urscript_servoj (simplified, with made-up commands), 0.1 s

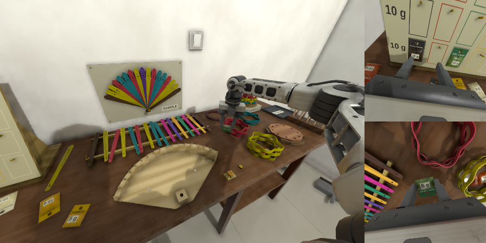R joints 100 61 -105 70 -83 86 49, 497 -452 78, 0 0 -100, -65 -76 0, 44. L joints 120 84 -143 73 -15 15 -73, 537 605 92, 89 0 -45, -2 -100 -4, 57. Torso joints 325. Base. Camera 122 -36 420, 77 -35 -53, -41 -91 0
right: servoj([1.7526, 1.0665, -1.8303, 1.2249, -1.4535, 1.5057, 0.8469])
right: rq_move(152)
left: servoj([2.0927, 1.4665, -2.4955, 1.2673, -0.2586, 0.2544, -1.2792])
left: rq_move(122)
set_torso([0.325])
set_base([0.000, 0.000, 0.0000])

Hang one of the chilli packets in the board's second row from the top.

right: servoj([1.7730, 1.0682, -1.8227, 1.2283, -1.4538, 1.5337, 0.8460])
right: rq_move(159)
left: servoj([2.2536, 1.4961, -2.5907, 1.3407, -0.7030, 0.2620, -0.8826])
set_base([0.000, 0.000, 0.0002])
